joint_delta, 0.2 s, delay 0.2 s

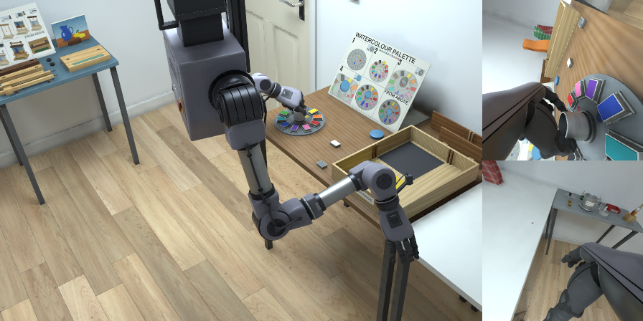R joints 1 13 107 -11 -97 96, 439 -401 129, 25 23 -94, -2 -97 -24, 96, tips 15 -12 123, 26 105 124, 5 106 125, -16 106 122, -40 102 103. L joints -17 40 98 61 -27 -74, 448 457 58, 53 29 -80, -59 80 -10, 29, tips 15 -14 124, 23 -71 126, 5 -45 63, -12 -43 56, -28 -39 51. Torso joints 634. Base. Camera -222 -1359 1307, 17 77 -61, 96 -28 -8

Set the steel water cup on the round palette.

Rt500500500i500500500m500500500r500500500l500500500 L510488482513498473485t502486498i499515496m500501501r500501500l500500500
